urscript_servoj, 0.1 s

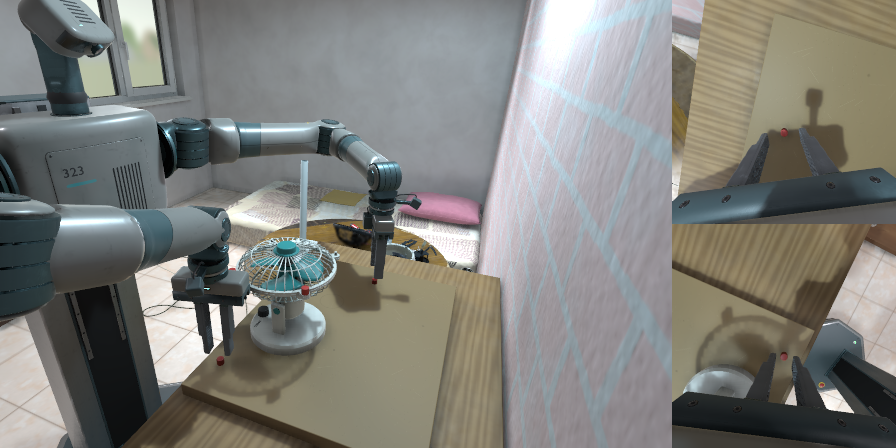R joints 100 12 -110 127 -93 70 -2, 399 5 73, 0 0 -100, -90 -43 0, 30. L joints 82 70 -88 109 85 -86 -107, 531 448 77, 0 0 -100, 56 -83 0, 56. Torso joints 674. Base. Camera 889 -386 611, -46 79 -41, 85 52 3
servoj([1.7366, 0.2130, -1.9159, 2.2102, -1.6256, 1.2282, -0.0344]) # right
rq_move(196) # right
servoj([1.4312, 1.2241, -1.5329, 1.9025, 1.4890, -1.4962, -1.8677]) # left
rq_move(144) # left
set_torso([0.674])
set_base([0.000, 0.000, 0.0000])

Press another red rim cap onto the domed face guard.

servoj([1.6987, 0.2041, -1.9443, 2.2009, -1.6769, 1.2187, -0.0206]) # right
set_base([0.000, 0.000, -0.0001])
